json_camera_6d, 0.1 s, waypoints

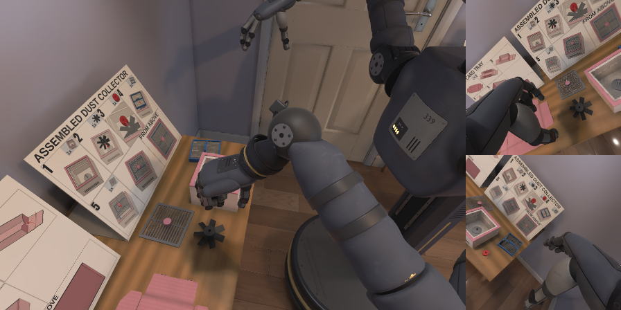R 92 -306 750, -3 72 69, -100 4 -8, 96, tips 15 -12 123, 21 106 124, 4 106 125, -13 107 122, -28 104 102. L -22 88 526, -3 72 69, 99 12 -8, 40, tips 15 -8 124, 16 -84 125, 6 -44 75, -10 -40 66, -21 -39 60. Camera 1383, 3 -72 -69
{"right": {"position": [0.092, -0.306, 0.750], "rotation": [0.085, 0.694, -0.715, -0.996, 0.036, -0.083], "gripper": 0.096, "thumb": [0.015, -0.012, 0.123], "index": [0.021, 0.106, 0.124], "middle": [0.004, 0.106, 0.125], "ring": [-0.013, 0.107, 0.122], "little": [-0.028, 0.104, 0.102]}, "left": {"position": [-0.022, 0.088, 0.526], "rotation": [0.141, -0.683, 0.717, 0.990, 0.119, -0.082], "gripper": 0.040, "thumb": [0.015, -0.008, 0.124], "index": [0.016, -0.084, 0.125], "middle": [0.006, -0.044, 0.075], "ring": [-0.010, -0.040, 0.066], "little": [-0.021, -0.039, 0.060]}}

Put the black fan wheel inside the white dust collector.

{"right": {"position": [0.092, -0.306, 0.750], "rotation": [0.085, 0.694, -0.715, -0.996, 0.036, -0.083], "gripper": 0.096, "thumb": [0.015, -0.012, 0.123], "index": [0.021, 0.106, 0.124], "middle": [0.004, 0.106, 0.125], "ring": [-0.013, 0.107, 0.122], "little": [-0.028, 0.104, 0.102]}, "left": {"position": [-0.032, 0.110, 0.563], "rotation": [0.278, -0.661, 0.697, 0.960, 0.218, -0.175], "gripper": 0.027, "thumb": [0.015, -0.017, 0.124], "index": [0.016, -0.076, 0.125], "middle": [0.006, -0.044, 0.074], "ring": [-0.010, -0.040, 0.066], "little": [-0.021, -0.039, 0.059]}}
